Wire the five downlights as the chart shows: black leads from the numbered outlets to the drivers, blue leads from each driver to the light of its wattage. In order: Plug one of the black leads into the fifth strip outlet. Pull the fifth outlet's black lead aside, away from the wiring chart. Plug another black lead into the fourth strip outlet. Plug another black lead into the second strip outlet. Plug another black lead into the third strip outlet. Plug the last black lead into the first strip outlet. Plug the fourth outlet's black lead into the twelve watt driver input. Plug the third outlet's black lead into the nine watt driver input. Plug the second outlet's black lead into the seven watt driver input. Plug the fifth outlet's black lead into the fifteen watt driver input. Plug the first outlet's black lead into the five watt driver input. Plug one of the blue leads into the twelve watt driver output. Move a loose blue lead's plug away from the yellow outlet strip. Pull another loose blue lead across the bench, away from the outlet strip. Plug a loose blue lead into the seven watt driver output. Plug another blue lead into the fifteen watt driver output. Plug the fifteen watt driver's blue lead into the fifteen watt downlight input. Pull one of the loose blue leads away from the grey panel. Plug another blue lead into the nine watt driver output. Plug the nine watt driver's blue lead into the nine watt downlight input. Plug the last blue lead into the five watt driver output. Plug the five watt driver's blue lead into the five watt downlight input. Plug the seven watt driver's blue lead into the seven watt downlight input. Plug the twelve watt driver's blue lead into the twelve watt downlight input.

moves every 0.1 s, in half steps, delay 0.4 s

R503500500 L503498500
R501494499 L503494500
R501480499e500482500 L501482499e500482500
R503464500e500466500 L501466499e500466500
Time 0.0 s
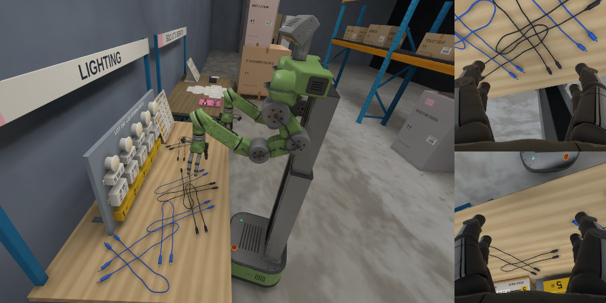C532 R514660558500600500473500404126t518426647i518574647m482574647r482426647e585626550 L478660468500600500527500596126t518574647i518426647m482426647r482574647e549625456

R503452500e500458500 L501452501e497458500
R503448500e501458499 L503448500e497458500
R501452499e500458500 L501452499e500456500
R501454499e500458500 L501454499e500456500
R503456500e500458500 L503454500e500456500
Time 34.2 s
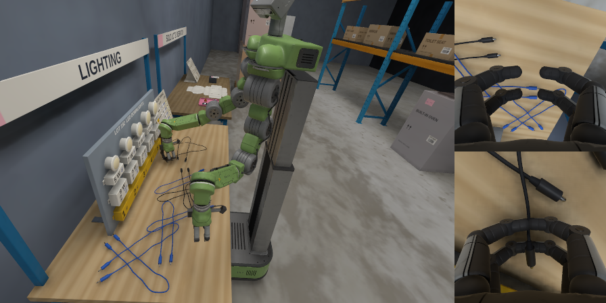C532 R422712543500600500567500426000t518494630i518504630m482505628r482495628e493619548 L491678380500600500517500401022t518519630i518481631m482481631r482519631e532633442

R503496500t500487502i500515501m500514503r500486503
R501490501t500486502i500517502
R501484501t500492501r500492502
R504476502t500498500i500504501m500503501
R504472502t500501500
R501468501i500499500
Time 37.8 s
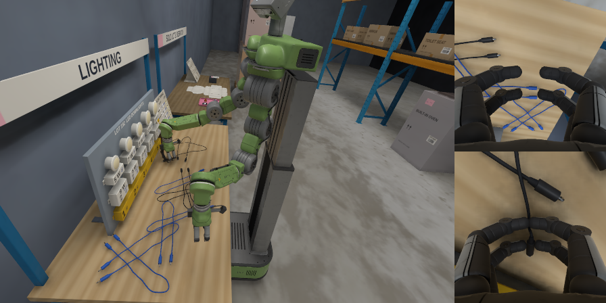C532 R423712543500600500566500425000t519492633i518506633m482514631r482486631e494619548 L491678380500600500517500401022t518519630i518481631m482481631r482519631e532633442

R501502501t500517486r500522485
R501506501
R503508500
R504508502
hold
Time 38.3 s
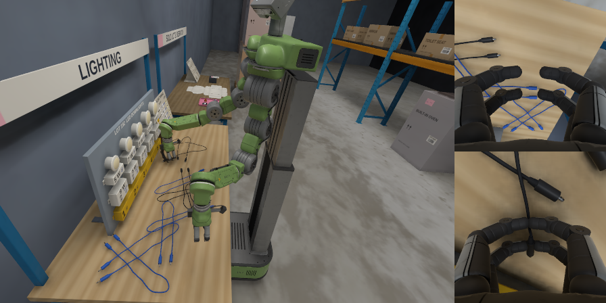C532 R423712543500600500566500425000t519492632i518505632m482511629r482489630e494619548 L491678380500600501517500401022t518519630i518481631m482481631r482519631e532633442

R503504503
R504496502
R504488502
R501476501
R501470501e504488502 Le500502500
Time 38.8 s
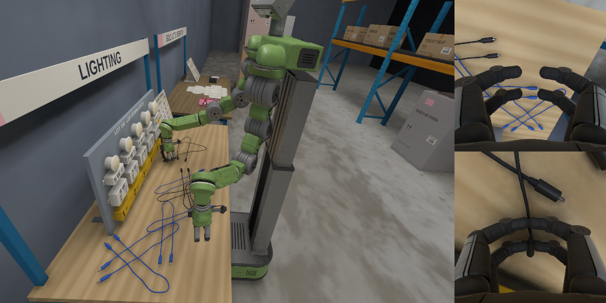C532 R423712543500600500566500425000t519492632i518505632m482511629r482489630e493619548 L491678380500600501517501401022t518519630i518481631m482481631r482519631e532633442

R503472500
R503480500
R501490501
hold
hold
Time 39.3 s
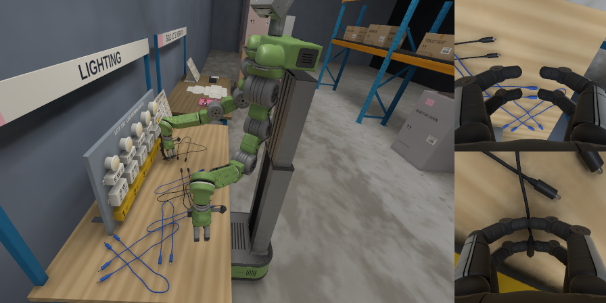C532 R423707543500600500566500425000t519492632i518505632m482511629r482489630e495618548 L491678380500600500517500401022t518519630i518481631m482481631r482519631e532634442

hold
hold
R508478500499504501500
R516456499499508501500
R535440500499512501500
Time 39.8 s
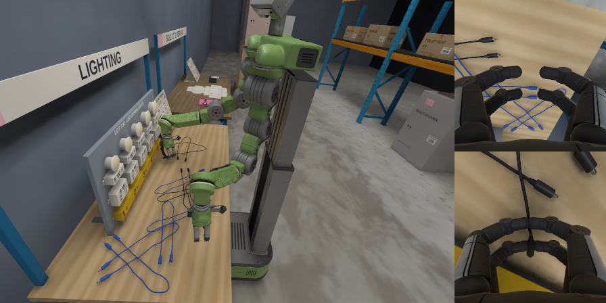C532 R423706543500600500566500425000t519492632i518505632m482511629r482489630e496618548 L490678380500600500517500401022t518519630i518481631m482481631r482519631e532634442

R557436503497518503500i500476480
R571456519496530504500
R570480541494540505500
R541496566495548507500
R501506578497552508500
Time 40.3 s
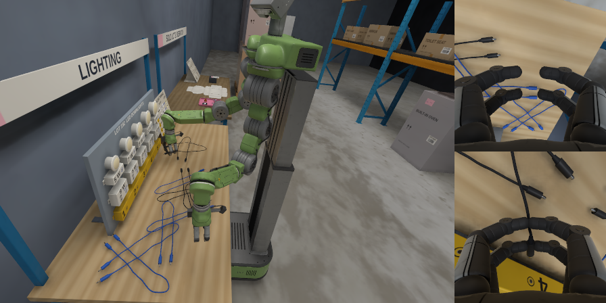C532 R428695543498600499560500420000t519492632i518505632m482511629r482489630e502618549 L490678380500600501517501401022t518519630i518481631m482481631r482519631e532634442

R457516563498548507500
R429522541498538507500
R421522520500524506500
R429518505500514503500
R450510499500508503500
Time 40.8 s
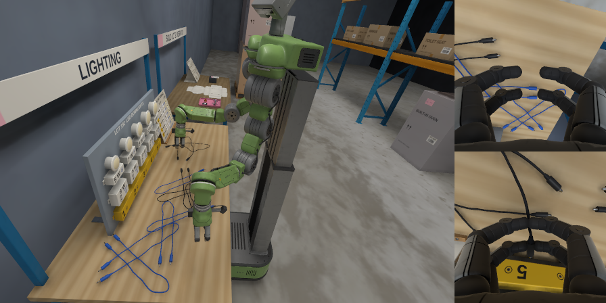C532 R434693558489599497519499402000t519492632i518505632m482511629r482489630e517622553 L491678380500600501517501401022t518519630i518481631m482481631r482519631e532634442

R472506499500504503500
R489502499
R499498499501502501500
hold
hold
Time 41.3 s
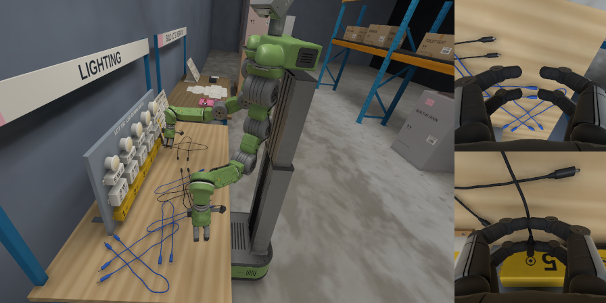C532 R418697561487599498505499400000t519492632i518504632m482511629r482489630e503620555 L490678380500600500517500401022t518519630i518481631m482481631r482519631e532634442

hold
hold
R496500501
R493500501501500501500
R492500500
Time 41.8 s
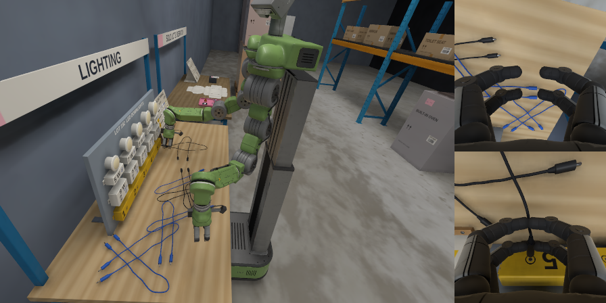C532 R417697560487599499504500400000t519492632i518504632m482511629r482489630e501620555 L491678380500600500517500401022t518519630i518481631m482481631r482519631e532634442

R494500500
R496498501
R496498501
R494498500
R493496501
